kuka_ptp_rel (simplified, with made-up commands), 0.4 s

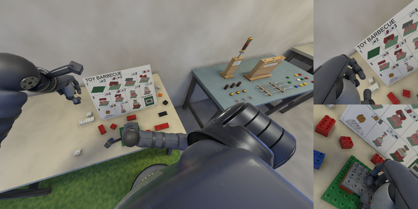R joints 7 14 -50 116 -19 -94 64, 402 -59 28, 0 1 -100, 97 -26 0, 8, tips 18 31 106, 18 63 107, 6 45 63, -10 43 56, -22 42 52. L joints 70 22 -52 112 47 -104 52, 520 40 340, 0 0 -100, -97 26 0, 12, tips 18 -28 106, 17 -66 108, 6 -44 74, -10 -40 66, -22 -39 59. Torso joints 700. Base. Head -37 53. Camera 107 -44 664, 48 -36 -80, -60 -80 0

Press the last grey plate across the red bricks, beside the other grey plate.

R: PTP_REL {A1 -0.40, A2 0.06, A3 -0.05, A4 -1.43, A5 -0.21, A6 1.58, A7 0.57}
R: GRIP(0.0)
L: PTP_REL {A1 0.04, A2 -0.06, A3 -0.01, A4 -0.37, A5 0.02, A6 0.16, A7 -0.21}
L: GRIP(12.0)
